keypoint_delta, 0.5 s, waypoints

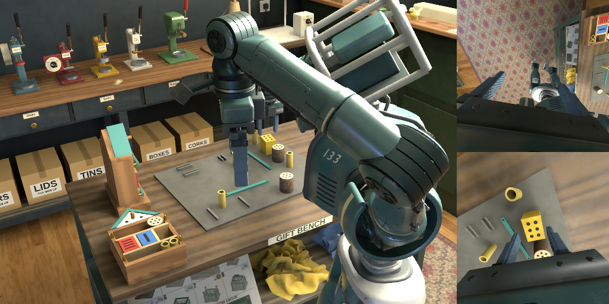R 109 835 1707, -1 100 -1, 94 2 33, 54. L -4 399 710, 0 100 0, -7 0 100, 110. Base. Camera 935, -2 48 88, 100 5 0

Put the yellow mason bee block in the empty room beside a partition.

R501528499501500503501498503 L500500500 B500500500
